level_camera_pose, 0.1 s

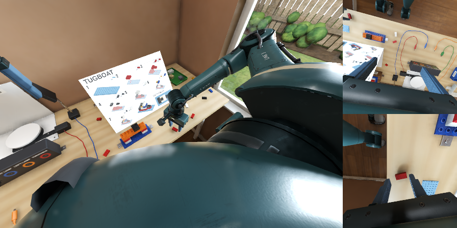R 22 527 306, 1 100 0, -82 1 58, 47. L -354 177 155, 0 100 0, -79 0 -61, 110. Base. Head -37 54. Camera 1348, 0 80 59, 100 0 0
R505632327501600500418501558047 L411544289500600500421500439110 B500500500 E500500

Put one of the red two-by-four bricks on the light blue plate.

R505633327501600500418501558047
